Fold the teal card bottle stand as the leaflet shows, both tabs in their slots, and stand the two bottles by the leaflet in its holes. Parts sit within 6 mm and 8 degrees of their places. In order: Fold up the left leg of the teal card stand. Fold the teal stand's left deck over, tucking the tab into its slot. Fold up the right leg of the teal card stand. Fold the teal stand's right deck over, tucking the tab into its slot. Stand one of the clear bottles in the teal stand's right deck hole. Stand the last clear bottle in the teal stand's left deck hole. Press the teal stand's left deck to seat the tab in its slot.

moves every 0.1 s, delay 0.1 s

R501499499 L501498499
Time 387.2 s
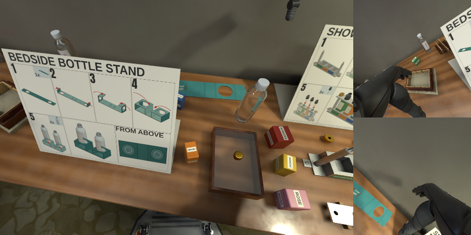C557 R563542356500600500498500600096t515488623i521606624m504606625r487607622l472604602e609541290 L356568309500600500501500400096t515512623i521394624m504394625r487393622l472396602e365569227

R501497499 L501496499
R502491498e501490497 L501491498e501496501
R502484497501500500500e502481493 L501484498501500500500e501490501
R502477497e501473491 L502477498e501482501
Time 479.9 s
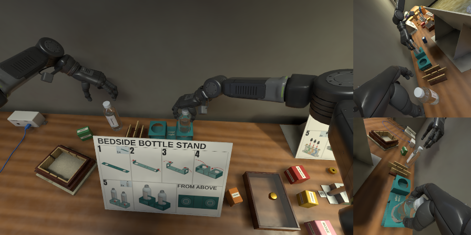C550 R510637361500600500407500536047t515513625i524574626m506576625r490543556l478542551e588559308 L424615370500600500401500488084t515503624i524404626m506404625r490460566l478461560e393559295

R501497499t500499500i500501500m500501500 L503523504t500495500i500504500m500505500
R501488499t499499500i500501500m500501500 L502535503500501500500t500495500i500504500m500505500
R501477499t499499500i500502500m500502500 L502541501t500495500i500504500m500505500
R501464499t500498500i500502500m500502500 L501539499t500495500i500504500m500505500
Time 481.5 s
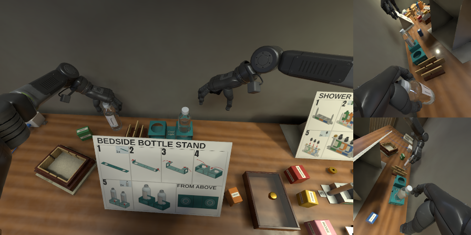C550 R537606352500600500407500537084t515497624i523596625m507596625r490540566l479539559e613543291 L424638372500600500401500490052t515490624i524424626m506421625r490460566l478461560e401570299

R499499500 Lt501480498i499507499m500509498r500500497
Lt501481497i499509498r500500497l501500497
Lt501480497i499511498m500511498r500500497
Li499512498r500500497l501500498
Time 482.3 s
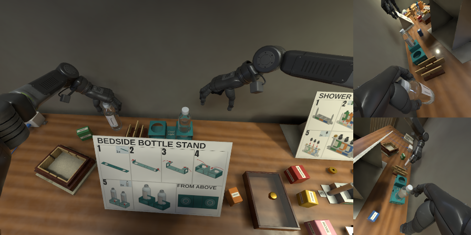C550 R538606352500600500407500536084t515498624i523596625m507596625r490540566l479539560e614543290 L424638372500600500401500490047t515486624i524425625m506424625r490460560l479461555e401570299

hold
hold
L499487496r499499499l500499498
L496475492
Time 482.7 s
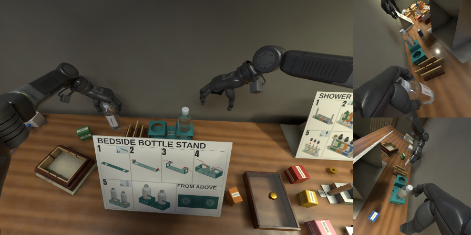C550 R538606352500600500407500536084t515498624i523596625m507596625r490540566l479539560e614543290 L424638372500600500401500490047t515486624i524425625m506424625r490459557l479460553e401570299

L493457488
L491445485501499500500r500498499
L491438483e472470481
R501499498 L491438483500499500500e478470483
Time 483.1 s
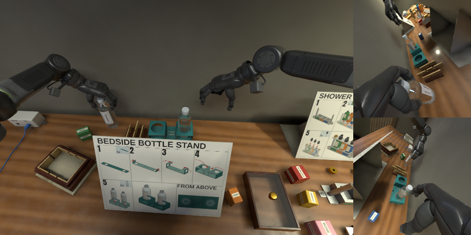C550 R538606352500600500407500536084t515498624i523596625m507596625r490540566l479539560e614543290 L422625368500600500401500489047t515486624i524425625m506424626r490458556l478459551e392564293

L494440483e483473484
L495439483499499500500e485474485
L497439482e487477484
L498439481500499500500e489477486
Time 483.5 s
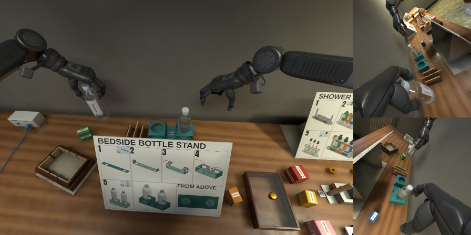C550 R538607352500600500407500536084t515498624i523596625m507596625r490540566l479539560e614543290 L419603362500600500401500488047t515486624i524425625m506424626r490457556l478459551e384553287

L501438481500499499500e492477489
L504441481500498500500e494478490
L509441481500498500500e496479491
L515444480500498500500e498480493
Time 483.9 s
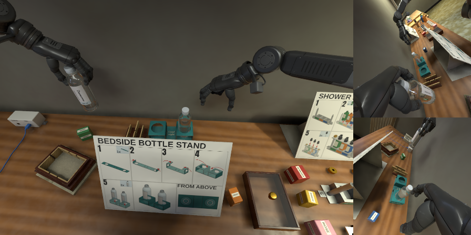C550 R538607352500600500407500536084t515498624i523596625m507596625r490540566l479539560e614543291 L419580355500600500401500486047t515486624i524425625m506424626r490457556l478459551e380545281

L525450481500498500500e501482497
L534461482499498500500e503485499
L543479487499497500500e505490504
L548497492500497500500e506496507
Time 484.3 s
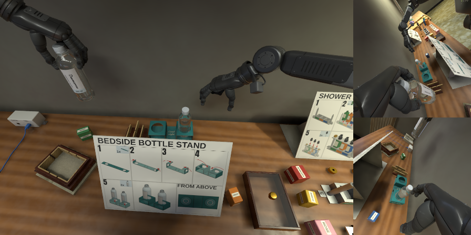C550 R538606352500600500407500536084t515498624i523596625m507596625r490540566l479539560e614543291 L427561349500600500401500484047t515486624i524425625m506424626r490457556l478459551e380537279

L550516498500498500500e508501511
L548529503500498499500
L543539506500498499500
L539543508
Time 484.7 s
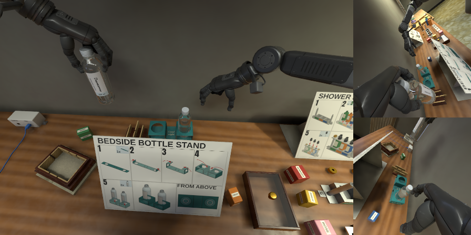C550 R538607352500600500407500536084t515498624i523596625m507596625r490540566l479539560e614543291 L445566348499600500402499480047t515486624i524425625m506424626r490457556l478459551e382537283

L535546510501498500500
L533548511e515514518
L531548511
L529550512500499500500
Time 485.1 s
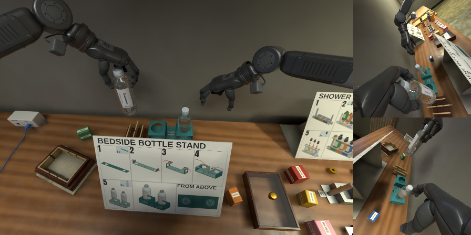C550 R538607352500600500407500536084t515498624i523596625m507596625r490540566l479539560e614543290 L459584351500600500402500478047t515486624i524425625m506424626r490457556l478459551e387543289

L527550513
L526551514e523522520
L524552514e524523519
L522550514e524524516
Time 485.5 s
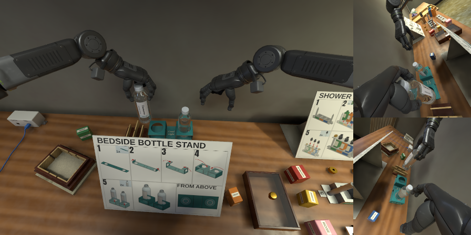C550 R538606352500600500407500536084t515498624i523596625m507596625r490540566l479539560e614543290 L470604356500600499403499477047t515486624i524425625m506424626r490457556l478459551e394551296

L518542511e521524512
L514529508e517517509
L507516504e510510505
L502505500e504504502
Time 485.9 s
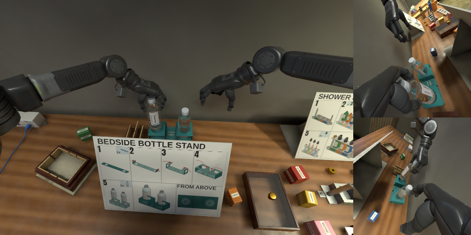C550 R538607352500600500407500536084t515498624i523596625m507596625r490540566l479539560e614543290 L477622361500600499403500477047t515486624i524425625m506424626r490457556l478459551e403560301

L500497499e501498501
hold
hold
hold
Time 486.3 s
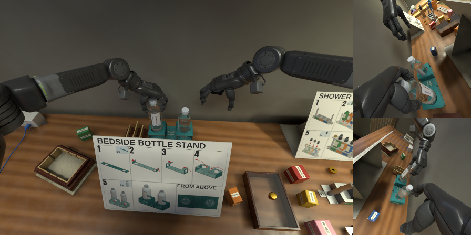C550 R538606352500600500407500536084t515498624i523596625m507596625r490540566l479539560e614543290 L478623362500600500403500477047t515486624i524425625m506424626r490457556l478459551e404560302

hold
hold
L499498499
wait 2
L493498499502500495500
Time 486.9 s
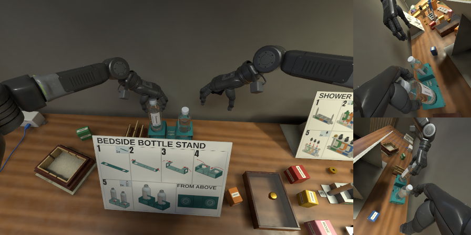C550 R538606352500600500407500536084t515498624i523596625m507596625r490540566l479539560e614543290 L478623362500600500403500477047t515486624i524425625m506424626r490457556l478459551e403560302

L488499498503500490500
L484502497503500487500
L486504496503500488500
L490507497502500492500
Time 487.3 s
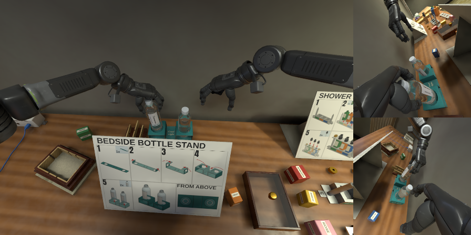C550 R538606352500600500407500536084t515498624i523596625m507596625r490540566l479539560e614543290 L474623362512599503403512477047t515486624i524425625m506424626r490457556l478459551e398564298

L495508498
L497506498
L497503498
L499503498499500502500
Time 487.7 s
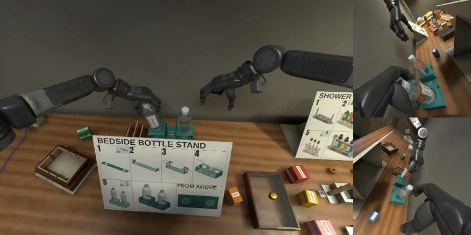C550 R538606352500600500407500536084t515498624i523596625m507596625r490540566l479539560e614543290 L472627361517598504404517477047t515486624i524425625m506424626r490457556l478459551e396569295

L502504499499500503500
L503503500500500503500
L501501500500500502500
hold
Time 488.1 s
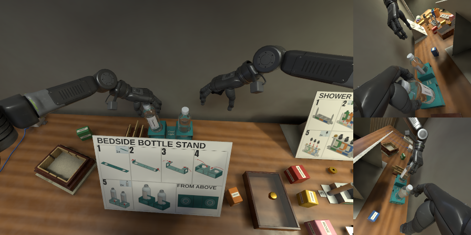C550 R538606352500600500407500536084t515498624i523596625m507596625r490540566l479539560e614543290 L473629361514599503404515477047t515486624i524425625m506424626r490457556l478459551e397569296

hold
hold
hold
L509503500499500506500
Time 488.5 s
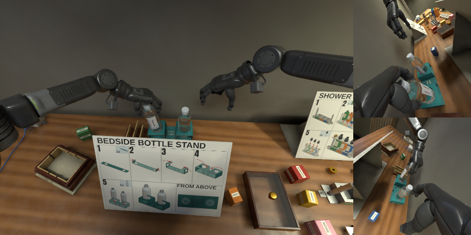C550 R538606352500600500407500536084t515498624i523596625m507596625r490540566l479539560e614543290 L472629361514599503404514477047t515486624i524425625m506424626r490457556l478459551e397569296

L517507502498500511500
L519512503497500511500e526490518
L512513502498500508500
L505513500
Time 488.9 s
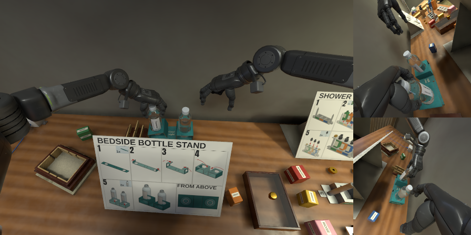C550 R538606352500600500407500536084t515498624i523596625m507596625r490540566l479539560e614543290 L477633362502600500403502477047t515486624i524425625m506424626r490457556l478459551e403567301

L501509499
L499505498
hold
hold
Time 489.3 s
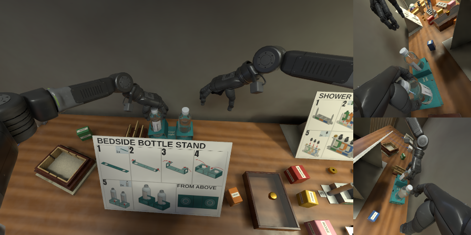C550 R538606352500600500407500536084t515498624i523596625m507596625r490540566l479539560e614543290 L478637362500600500403500477047t515486624i524425625m506424626r490457556l478459551e406568302

hold
hold
Rt516510502i501508498m500504501r500500502
Rt544533496i502523492m499516499r499500516l500499506
Rt556560479i502534483m499538491r496526548l497508529
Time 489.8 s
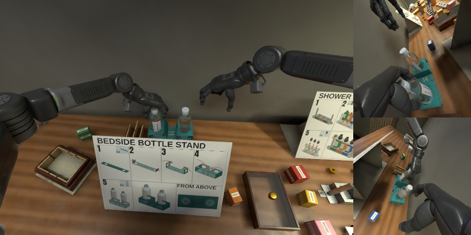C550 R538606352500600500407500536083t525503626i524601624m507599625r490540567l479539560e614543290 L478637362500600500403500477047t515486624i524425625m506424626r490457556l478459551e406568302

Rt538577460i502534477m498546481r493577546l487542543
Rt501573455i501523481m498536480r493597515l478576522
Rt483548470m499517488r496573487l482569499
Rt484521486i501505495m500504496r499531483l492534488
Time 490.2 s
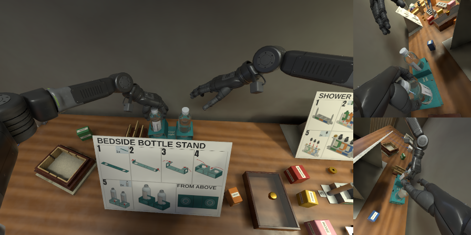C550 R538606352500600500407500536040t571589583i526640600m505649606r483624614l461596603e614543290 L478637362500600500403500477047t515486624i524425625m506424626r490457556l478459551e406568302

Rt490506499i501498503m500494505r500510492l499509493
Rt493495509i502489511m500448522r501479513l501495503
Rt489487515i502475520m500401499r505423512l509459512
Rt481481515i501474518m501404457r507400474l518426490 Lt500480497i499510499m500510497l500499500
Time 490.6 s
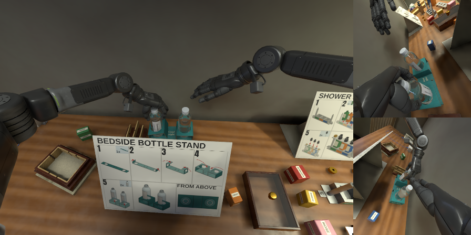C550 R538606352500600500407500536012t555598582i528635606m504617624r483626613l459611595e614543290 L478637362500600500403500477047t515486624i524425625m506424626r490457556l478459551e406568302

Rt480485509i501481511m502446442r506429444l517434459
Rt486490503i500490505m501487463r503475446l515469452
Rt493496500m500499489l505495475
Rt499497501m500500494l501501492
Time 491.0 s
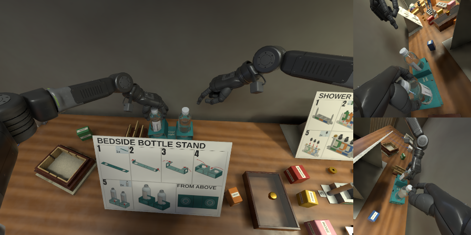C550 R538606352500600500407500536000t534581594i529611621m506539569r490537562l478537559e614543290 L478637362500600500403500477047t515486624i524426626m507424626r490457556l478458551e406568302

R499499498500502500500t500498501m500501495l500501497
R498499493497508501500t500498501l500500498
R497500487494514502500l500500499
R495501483492518502500
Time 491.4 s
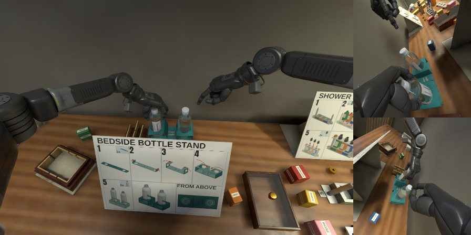C550 R537606351499600498409500542000t533579595i529610622m506540564r491537558l478537555e614542290 L478637362500600500403500477047t515486624i524426626m507424626r490457556l478458551e406568302

R493501482492519502500
R491502483492520503500
R490503483492520503500
R488504484492520503500e496488501 Lt502480497
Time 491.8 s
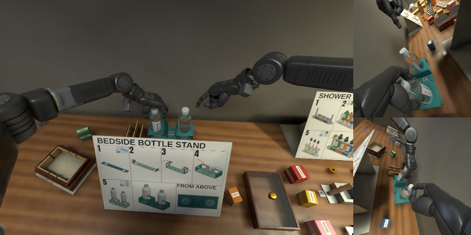C550 R535608344494599488423503564000t533578595i529610622m506540564r491537558l478537555e615539288 L478637362500600500403500477047t515486624i524426626m507424626r490457556l478458551e406568302

R486505484492520503500e494487503
R484506485491520503500e490489507
R483508486491520503500
R482508488491519502500
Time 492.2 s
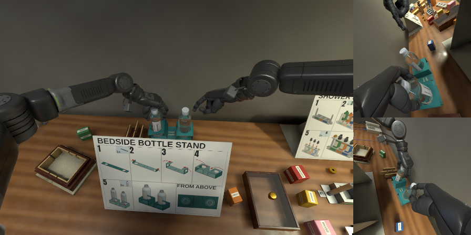C550 R529610338485597479442508581000t533578595i529610622m506540564r491537558l478537555e614535289 L478637362500600500403500477047t515486624i524426626m507424626r490457556l478458551e406568303

R480509489492520502500
R479510490492520503500
R477512491492520503500
R476513492492520503500 L500498499
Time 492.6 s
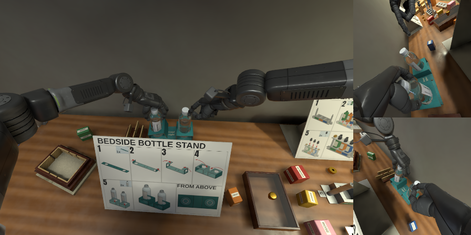C550 R521614334476594474464516592000t533578595i529610622m506540564r491537558l478537555e609534293 L478637362500600500403500477047t515487624i524426626m507424626r490457556l478458551e406568303

R474514494492520503500e478509519 L500497500
R473515496492520503500e477510519 L501497500
R472516497491520503500 L502497499
R471517499491520503500 L502498499
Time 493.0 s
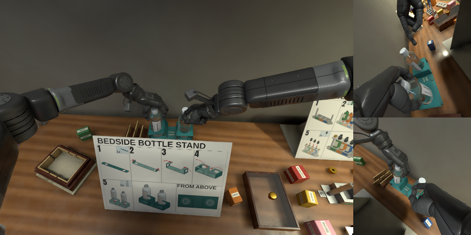C550 R511620332466590472488526596000t533578595i529610622m506540564r491537558l478537555e601537300 L478637362500600500403500477047t515487624i524426626m507424626r490457556l478458551e406568302

R470518501492520503500
R469520503492520503500 L501499499
R468521504492520503500e466520517
R467523507492520503500e462521516 Le501503500
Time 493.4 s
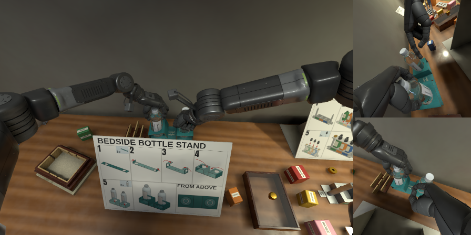C550 R499627333455585472512537592000t533578595i529610622m506540564r491537558l478537555e591545307 L478637362500600500403500477047t515487624i524426626m507424626r490457556l478458551e407568303

R467524509493519502500
R468526511495513501500
R472528511
R483525507
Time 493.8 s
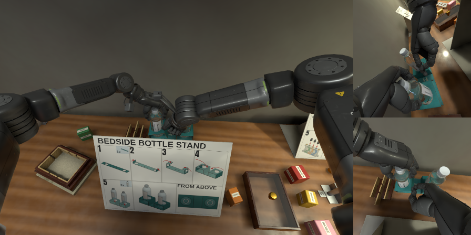C550 R486637338447581475529545584000t533578595i529610622m506540564r491537558l478537555e576553313 L479637362500600500403500477047t515487624i524426626m507424626r490457556l478458551e407568302

R494521503
R502516500
R504512499e498505500
R503509498i500501499
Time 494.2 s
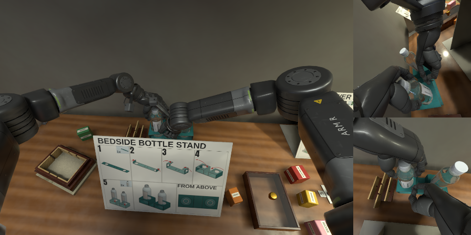C550 R483645339447581475530545584000t533578595i529610622m506540564r491537558l478537555e571560314 L479637362500600500403500477047t515487624i524426626m507424626r490457556l478458551e407568302

R502506499
Ri500500499
hold
Lt503480497i498510498
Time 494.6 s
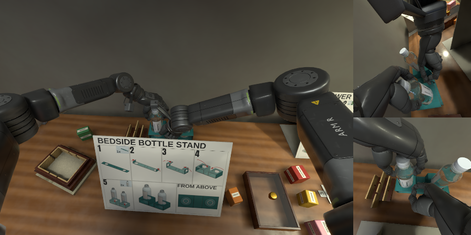C550 R484647339447581475529545584000t533578595i529610621m506540564r491537558l478537555e570561314 L479637362500600500403500477047t515487624i524426626m507424626r490457556l478458551e407568302

Ri499499501
hold
Ri499499501
R501501499i499500500 L501498499
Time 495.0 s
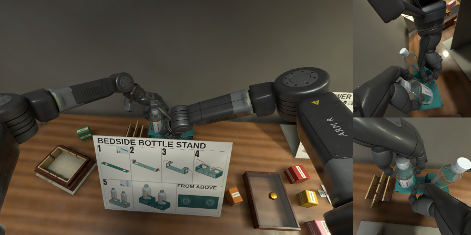C550 R484647339447581475530545584000t533578595i529609621m506540564r491537558l478537555e570561314 L478637362500600500403500477047t517487625i524425626m507425625r490457556l478458551e407568302

R501502499
R501503499i500501500 Lt500480497i499510498m499510497
R501503499
R501505499
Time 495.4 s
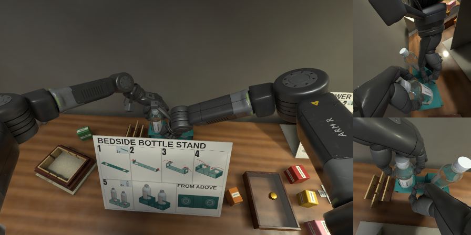C550 R484648339447581476530544585000t533578595i528609622m506540564r491537558l478537555e570562314 L479637362500600500403500477047t517487625i524425626m506425625r490457556l478458551e407568302

R501505498
R501504498
Ri500502499
hold
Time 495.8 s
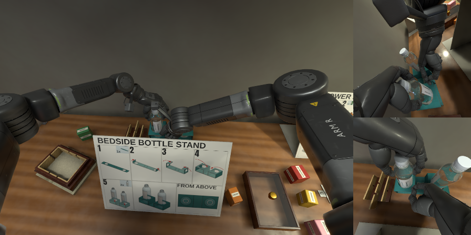C550 R484649340447582477530543585000t533578595i529608622m506540564r491537558l478537555e570562314 L479637363500600500403500477047t516487625i524426626m506425625r490457556l478458551e407568303

Ri499503499
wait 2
Ri499504498 L501499499t500490499i500505499m500505498
Lt501500500i500501500m500501500
Lt500501500i500499500m500499500
Ri498504499 Lt500501500i500498500m500498500
Lt500501500i500497500m500498500
Lt500502500i500497500m500497500
Lt499507500i500490500m500491500r500502504l501502502
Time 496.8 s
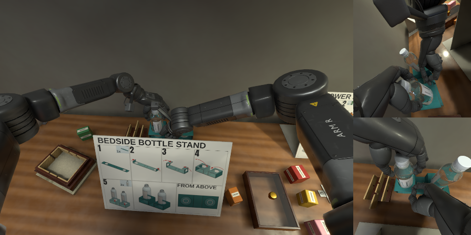C550 R484649340447582477530543585000t533578595i529609622m506540564r491537558l478537555e570562314 L479637363500600500403500477053t516490625i524423626m506422625r490457556l478458551e407568303

Lt499511500i500486500m500487500r500501503l500501502
Lt499513500i500484500m500485500r500502507l500501504
Lt500507500r500501505l500501503
Ri498504498 Lr500500504l501502504
